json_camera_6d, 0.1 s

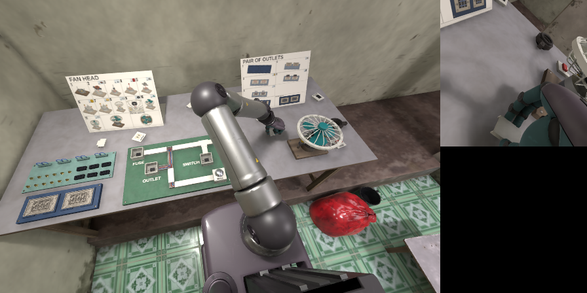R 283 -80 942, 1 55 84, 96 -24 15, 22, tips 15 27 124, 24 64 125, 7 63 125, -10 41 58, -21 40 53. Base. Camera 1609, 0 -55 -84
{"arm": {"position": [0.283, -0.080, 0.942], "rotation": [-0.280, -0.802, 0.528, 0.960, -0.238, 0.148], "gripper": 0.022, "thumb": [0.015, 0.027, 0.124], "index": [0.024, 0.064, 0.125], "middle": [0.007, 0.063, 0.125], "ring": [-0.010, 0.041, 0.058], "little": [-0.021, 0.040, 0.053]}, "base": [0.000, 0.000, 0.000]}

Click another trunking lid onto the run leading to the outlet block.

{"arm": {"position": [0.210, -0.064, 0.916], "rotation": [-0.442, -0.748, 0.495, 0.896, -0.389, 0.213], "gripper": 0.006, "thumb": [0.016, 0.040, 0.121], "index": [0.023, 0.058, 0.124], "middle": [0.006, 0.057, 0.123], "ring": [-0.010, 0.041, 0.057], "little": [-0.021, 0.041, 0.052]}, "base": [0.000, 0.000, 0.000]}
